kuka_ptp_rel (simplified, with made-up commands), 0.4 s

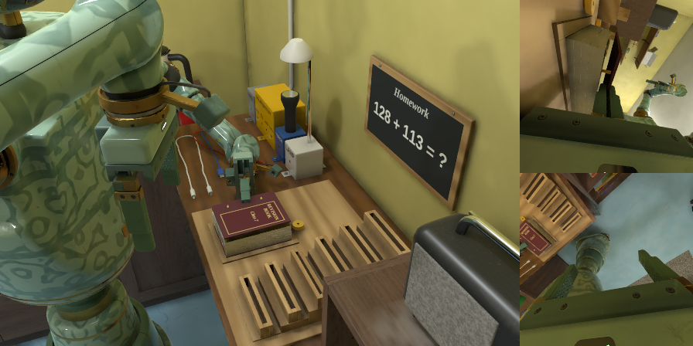R joints 145 60 -110 125 -96 119 -158, 322 -257 397, 0 0 -100, 0 -100 0, 110. L joints 17 56 -52 91 -36 64 -53, 355 176 70, 15 -99 -3, 1 -3 100, 3. Torso joints 392. Base. Camera 496 -683 738, -10 82 -56, 99 9 -5

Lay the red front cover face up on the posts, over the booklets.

L: PTP_REL {A1 1.37, A2 2.08, A3 -1.14, A4 3.10, A5 -1.06, A6 -4.73, A7 5.50}
L: GRIP(18.2)
